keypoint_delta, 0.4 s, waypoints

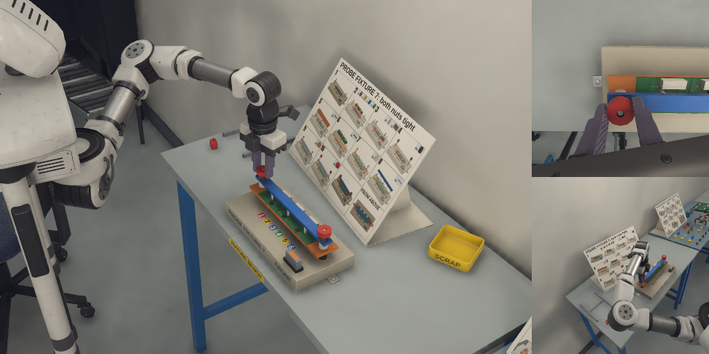R -7 981 1309, 0 100 0, 72 0 -70, 30. Base. Camera 1097, 0 61 79, 100 0 0

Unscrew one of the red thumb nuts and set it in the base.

R500499500516500461484500538
